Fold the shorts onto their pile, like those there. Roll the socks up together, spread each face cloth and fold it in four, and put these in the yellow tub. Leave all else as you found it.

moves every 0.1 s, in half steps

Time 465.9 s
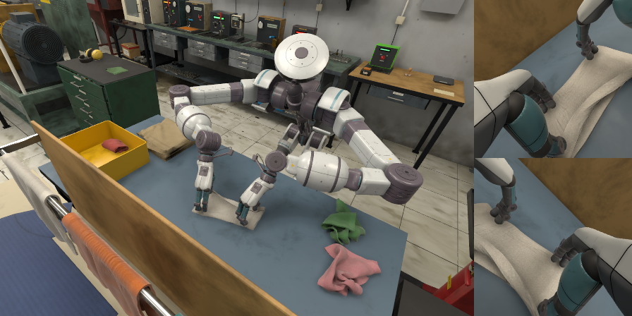C537 R478699435500600501481501402083t521507653i530610655m506610655e430642564 L522697418500600501565499576061t521482653i529401654m506401654e653645414

R500502506t500495500i500508499m500508500 L507508504t499512499i500491500m500493499
R500502506t500498500i500505499 L506510506m500495499
R500502506499500499500t500496500i499507499m500507499 L506510506t499514500i501492500m500493500
R503502506 L506508506t499514500i501491500m501494500
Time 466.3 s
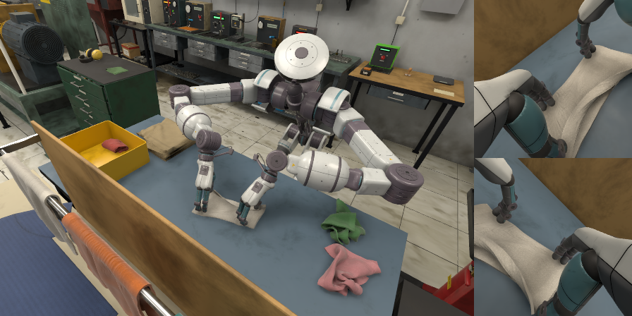C537 R478699437500600500482501402097t521502653i530619654m506620654e429642566 L523698420500600501565499576074t522488653i530394654m506393654e654645414

R500502506t500494500i500503500m499506499 L506508506t499518499i501488499m501491500
R500502506t500497500i500497501m499503500 L506508506t499515499i500491499m500499500
R500502506t500495500i500500501m499505500 L506508506499500501500t500513499i500495500m499499501
R501500507t500498500i500499501m500499501 L506506506t500510499i500500501m499498501
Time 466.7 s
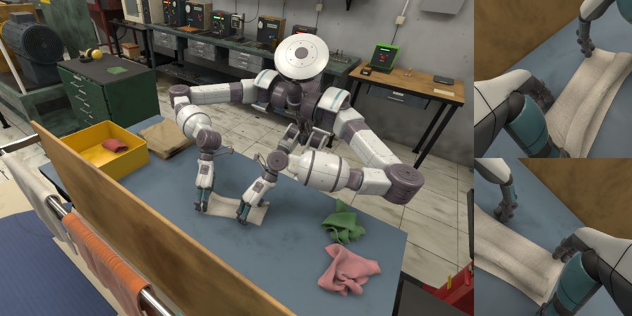C537 R479699438501600500482501402106t521496653i530620655m505625654e429642567 L524698421500600501565499576098t521505652i530384654m506389654e654645414

R501500507t500495500i500504500m500500501 L506506506t500510499i500499501m500494501
R503502506499500501500t500494500i500506500m501502501 L506506506t500510499i500496500m500491500
R501502504 Lt501510499i500492500m500490500
Rm500502500 Lt501507498i500492500m500491500
